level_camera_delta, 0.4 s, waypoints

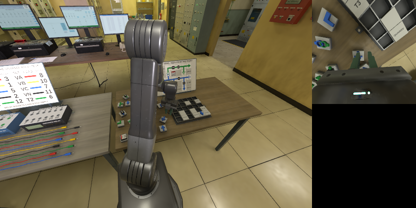R 92 588 528, 1 100 0, 92 -1 -40, 23. Base. Head -16 43. Camera 1469, 0 69 73, 100 0 0

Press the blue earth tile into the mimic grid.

R469514495500508500500 B500500500
